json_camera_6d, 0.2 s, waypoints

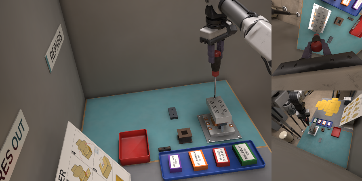R 287 -118 1068, 13 84 53, -81 40 -43, 31. Base. Camera 785, -13 -84 -53
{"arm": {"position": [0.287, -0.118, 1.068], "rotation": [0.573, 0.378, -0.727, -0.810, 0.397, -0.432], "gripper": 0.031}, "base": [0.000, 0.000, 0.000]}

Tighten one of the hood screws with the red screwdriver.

{"arm": {"position": [0.288, -0.119, 1.068], "rotation": [0.915, 0.112, -0.387, -0.383, 0.539, -0.750], "gripper": 0.022}, "base": [0.000, 0.000, 0.000]}
